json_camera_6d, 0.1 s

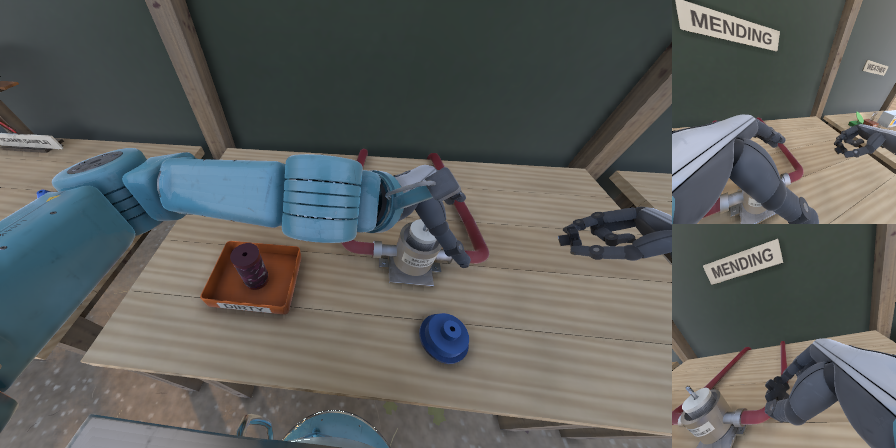R 397 23 411, -78 18 61, 32 -71 62, 17, tips 15 24 125, 15 67 126, 7 45 64. L 168 -1 346, 76 54 36, -22 74 -63, 96, tips 15 12 123, 21 -101 126, 4 -106 125. Base. Camera 522, 0 -65 -76
{"right": {"position": [0.397, 0.023, 0.411], "rotation": [-0.543, -0.676, -0.498, 0.322, -0.715, 0.621], "gripper": 0.017, "thumb": [0.015, 0.024, 0.125], "index": [0.015, 0.067, 0.126], "middle": [0.007, 0.045, 0.064]}, "left": {"position": [0.168, -0.001, 0.346], "rotation": [0.610, -0.403, -0.682, -0.218, 0.742, -0.634], "gripper": 0.096, "thumb": [0.015, 0.012, 0.123], "index": [0.021, -0.101, 0.126], "middle": [0.004, -0.106, 0.125]}, "base": [0.000, 0.000, 0.000]}

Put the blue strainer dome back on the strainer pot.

{"right": {"position": [0.397, 0.023, 0.411], "rotation": [-0.543, -0.676, -0.498, 0.321, -0.715, 0.621], "gripper": 0.002, "thumb": [0.016, 0.032, 0.123], "index": [0.016, 0.058, 0.124], "middle": [0.007, 0.044, 0.063]}, "left": {"position": [0.175, 0.051, 0.357], "rotation": [0.593, -0.416, -0.690, -0.223, 0.739, -0.636], "gripper": 0.096, "thumb": [0.015, 0.012, 0.123], "index": [0.021, -0.106, 0.124], "middle": [0.004, -0.106, 0.125]}, "base": [0.000, 0.000, 0.000]}
